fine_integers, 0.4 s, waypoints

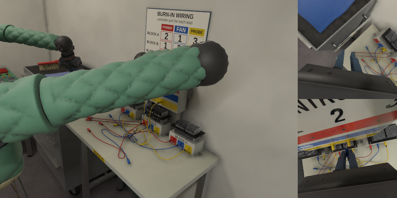R 833 -29 1062, 47 0 -88, 0 -100 0, 11. L 589 405 1089, 34 24 -91, 57 -82 0, 20. Base. Camera 69 -782 1476, 64 66 -39, 74 -67 6
83276,-2902,106179,-30461,2,-7594,1069,58874,40547,108928,-28113,-8842,-6193,1976,0,0,0

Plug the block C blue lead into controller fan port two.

83501,-3118,106146,-30469,41,-7595,0,58841,40574,108929,-28116,-8845,-6192,1976,2,6,3
